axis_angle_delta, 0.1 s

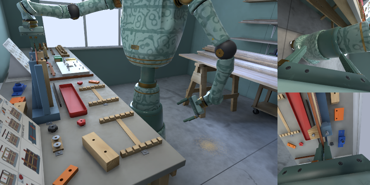R 512 -420 1077, -1 -1 -100, 94 -35 0, 5. L -7 276 739, 30 -72 -62, -45 -68 58, 110. Base. Camera 898 648 1258, -72 -58 -39, -64 77 4

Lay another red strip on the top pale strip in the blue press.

right position: 0.1 0.2 -0.2; rotation: 0.63 -0.74 0.23 0.1; gripper: 0.0
left position: 0.1 0.1 0.0; rotation: -0.89 0.46 0.01 0.1
base: 0.0 0.0 0.0
